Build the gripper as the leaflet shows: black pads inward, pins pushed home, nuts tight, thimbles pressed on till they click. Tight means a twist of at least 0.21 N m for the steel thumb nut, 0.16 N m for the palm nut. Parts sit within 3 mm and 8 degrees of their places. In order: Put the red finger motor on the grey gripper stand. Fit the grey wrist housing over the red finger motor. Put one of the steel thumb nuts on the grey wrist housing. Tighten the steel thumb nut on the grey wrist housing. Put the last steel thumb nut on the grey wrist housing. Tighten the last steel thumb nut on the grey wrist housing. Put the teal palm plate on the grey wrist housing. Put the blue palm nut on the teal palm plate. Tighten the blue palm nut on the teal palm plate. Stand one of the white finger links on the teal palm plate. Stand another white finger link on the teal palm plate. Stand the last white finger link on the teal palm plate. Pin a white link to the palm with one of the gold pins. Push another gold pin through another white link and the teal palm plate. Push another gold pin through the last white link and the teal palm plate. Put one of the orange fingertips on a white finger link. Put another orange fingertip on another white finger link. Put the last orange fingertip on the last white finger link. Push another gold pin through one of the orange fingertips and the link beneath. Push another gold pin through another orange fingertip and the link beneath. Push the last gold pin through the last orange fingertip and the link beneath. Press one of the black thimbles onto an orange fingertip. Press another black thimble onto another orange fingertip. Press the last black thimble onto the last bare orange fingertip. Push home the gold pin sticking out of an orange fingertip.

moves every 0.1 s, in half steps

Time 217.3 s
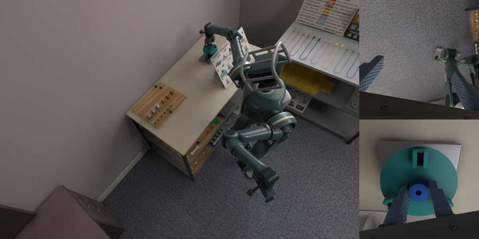C559 R512867642500600501532499595033e551792581 L554800316500600499465501594110e522779376

R500500500500386500500
R498500501500386500500
R498500501500388500500
R500500500500388500500
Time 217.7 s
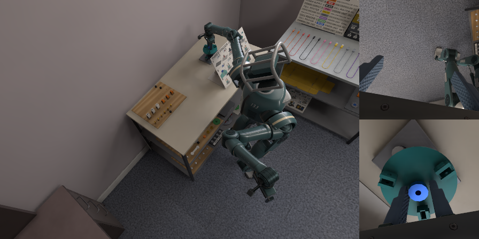C559 R512867642500600501452500588033e552793581 L554800316500600499465501594110e522779376

R502500499500386500500
R502500499500386500500e509510500
R500498500500388500500
R498500501500388500500
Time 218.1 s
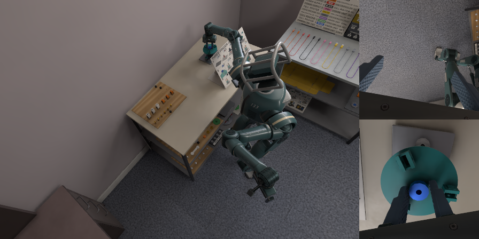C559 R512867642501600501403500523033e553795582 L554800316500600499465501594110e522779376

R500500500500394500500
R500500500500434500500
R500500500500476500500
R500500500500496500500
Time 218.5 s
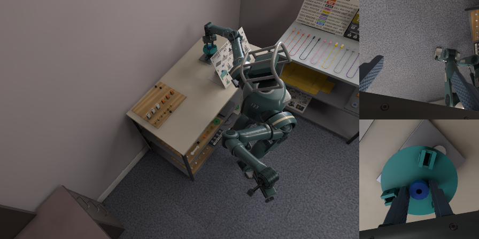C559 R512867642501600501404501473033e553796582 L554800316500600499465501594110e522779376

hold
R500500500500508500493
R500500500500546500500
R500500500500588500500e500498500
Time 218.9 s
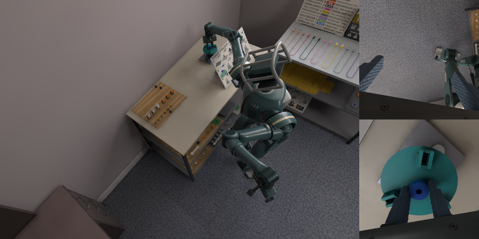C559 R512867642501600501401501486029e553795582 L554800316500600499465501594110e522779376

R500500500500610500500
R500502500500614500500
R498502501500612500496
R498502501500612500500
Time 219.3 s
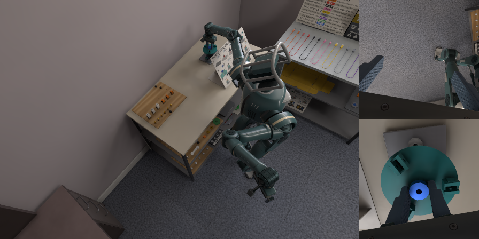C559 R512867642501600501422500562029e552794581 L554800315500600499465501594110e522779376

R498502501500614500500e498500501
R498502501500614500500
R498502501500614500500
R498502501500612500500
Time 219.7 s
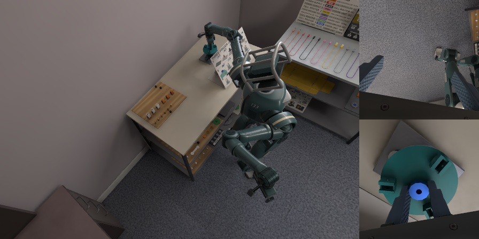C559 R512867642501600501494499600029e552793581 L554800315500600499465501594110e522779376

R498502501500612500500
R498502501500614500500
R498502501500614500500
R498502501500614500500
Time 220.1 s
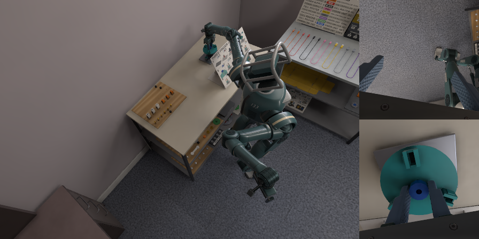C559 R512867642501600500569499572029e550790581 L554800315500600499465501594110e522779376

R499504503500614500500e496500500
R499504503500612500500
R499504503500612500500
R499504503500614500500
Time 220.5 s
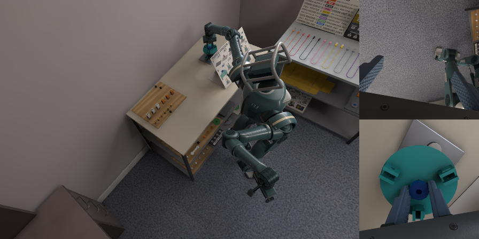C559 R512867641500600500600500497029e549789581 L554800315500600499465501594110e522779376

R501504502499614498500
R501504502499612498500
R501504502499612498500
R501504502499614498500e493498499
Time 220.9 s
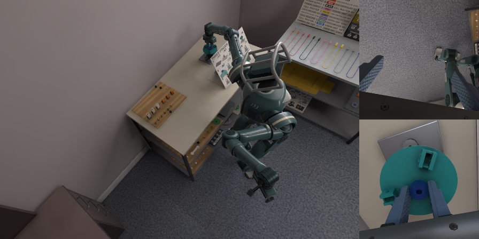C559 R512867642500600500565500424029e547787580 L554800315500600499465501594110e522779376

R503504501499614498500
R503504501499598498515
R503504501501520497505
R503504501501442497500
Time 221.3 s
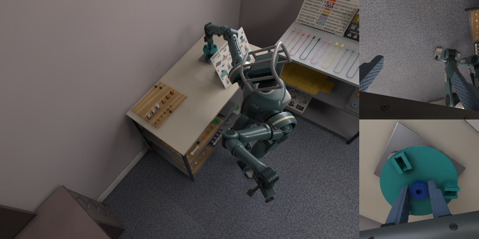C559 R512867642500600501515501401029e545786580 L554800315500600499465501594110e522779376

R503504501500426500500
R503504501500444500500
R503504501500456500500
R500500500500460500500
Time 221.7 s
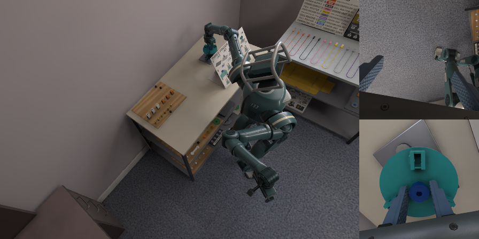C559 R512868642500600501555500417034e547787580 L554800316500600499465501594110e522779376

R500498500500462500500
R498498501500458500500
R498500501500432500500
R500500500500402500500e512512503
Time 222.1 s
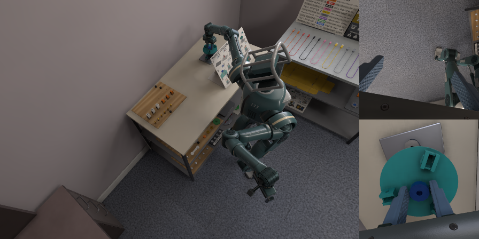C559 R512867642500600501582500442034e547788580 L554800316500600499465501594110e522779376

R500500500500390500500
R500500500501388502500
R500500500501388502500
R500500500500386500500
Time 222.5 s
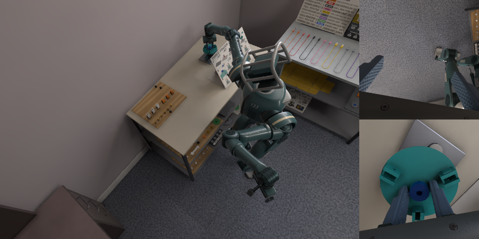C559 R512867642500600501599500510034e549790581 L554800316500600499465501594110e522779376

R500500500500386500500
R500500500500386500500
R500498500501388502500e512512503
R500498500501388502500
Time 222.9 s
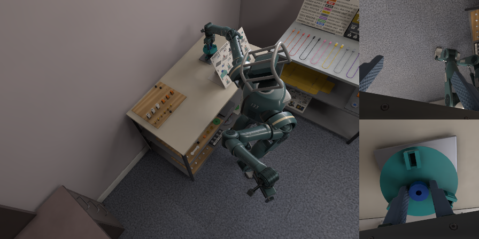C559 R512867642500600500551499586034e551792581 L554800316501600499465501594110e522779376

R500500500500388500500
R500500500502386499500
R498500501500386500500
R500500500500388500500
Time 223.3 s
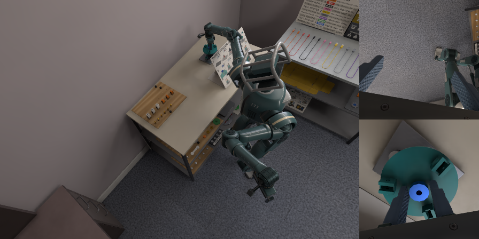C559 R512867642501600501470500595034e552793581 L554800316500600499465501594110e522779376

R500500500500388500500
R500500500501386502500e510510502
R501498502500386500500
R500500500500388500500
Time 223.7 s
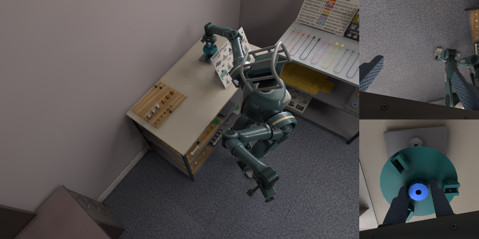C559 R512867642500600501414500551034e553795582 L554800315500600499465501594110e522779376

R498500501500388500500
R500500500500394500500
R500500500500432500500
hold
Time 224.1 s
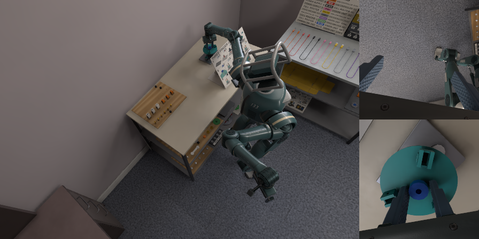C559 R512867642500600501403501477034e553796582 L554800316500600499465501594110e522779376

hold
hold
R500500500500546500492e503506501
R500500500500592500500
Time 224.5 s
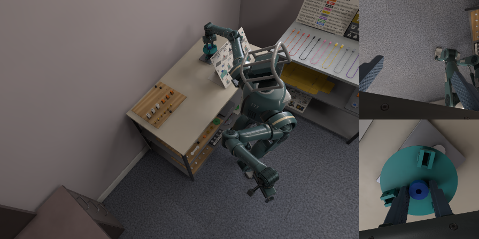C559 R512867642501600501403501476033e553796582 L554800316500600499465501594110e522779376

R499500498500612500500
R499500498500614500500
R499500498500614500495
R497500499500614500500
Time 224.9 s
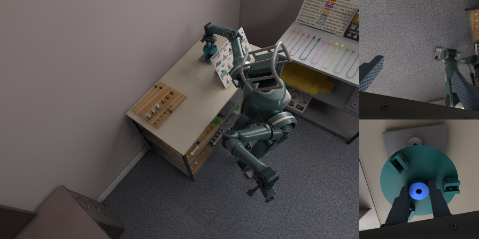C559 R512867642501600501422500563029e553794582 L554800316500600499465501594110e522779376

R497500499498612501500
R497500499498612501500e496498500
R497502499500612500500
R496502502500614500500
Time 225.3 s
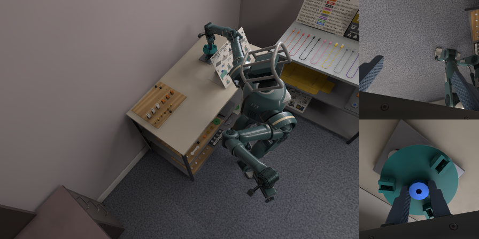C559 R512867642501600501493500600029e552793581 L554800315500600499465501594110e522779376

R496502502500614500500
R496502502500614500500
R496502502500614500500e496498500
R497502503502614499500
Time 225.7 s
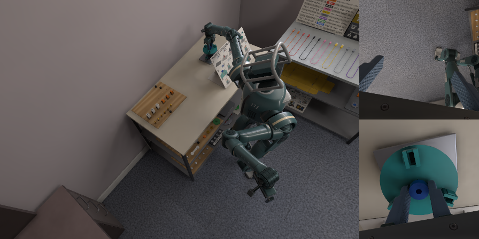C559 R512867641501600500562499579029e550791581 L554800315500600499465501594110e522779376

R497502503502612499500
R499502503502608499500
R499502503501584502500
R499502503501554502500
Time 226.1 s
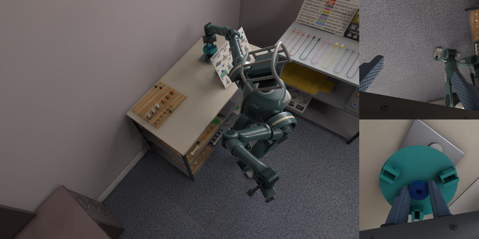C559 R512867641500600500600500506029e549789581 L554800315500600499465501594110e522779376

R499502503500540500500
R499502503500538500500
R501502502502538499500
R501502502502542499500
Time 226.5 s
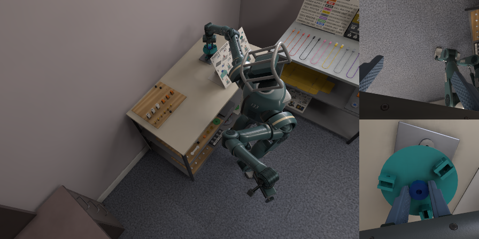C559 R512867642500600501597500477029e548788581 L554800315500600499465501594110e522779376

R501502502500568500500
R501504502499596498500e493502499
R501504502499610498500
R501504502500606500500
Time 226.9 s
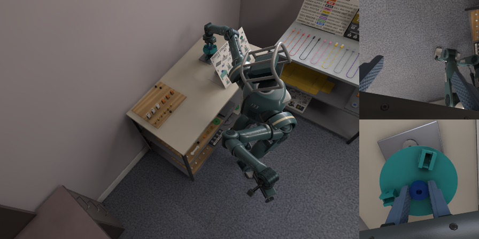C559 R512867642500600501572500431029e547788580 L554800315500600499465501594110e522779376

R503504501500582500500
R503504501499554498500
R503504501499540498500
R503504501499538498500
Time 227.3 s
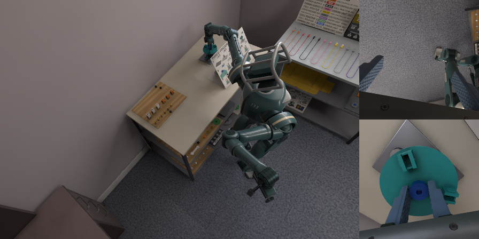C559 R512867642500600501523501403029e546787580 L554800315500600499465501594110e522779376

R503504501500538500500
R503504501500526500515
R503504501499476498505
R500502500500420500500
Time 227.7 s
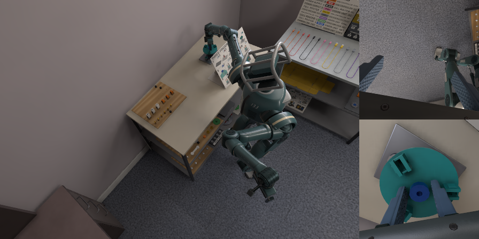C559 R512868642500600500513500401042e545787580 L554800316500600499465501594110e522779376

R500498500500392500500e514510502
R500498500503386501500
R500498500503386501500
R500500500500388500500
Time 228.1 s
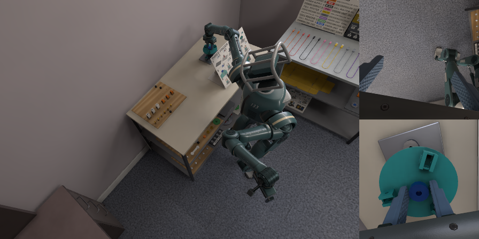C559 R512868642500600501581500441034e548788580 L554800316500600499465501594110e522779376

R498500501500388500500
R498500501500386500500
R500498500500386500500
R500498500500388500500e512514503
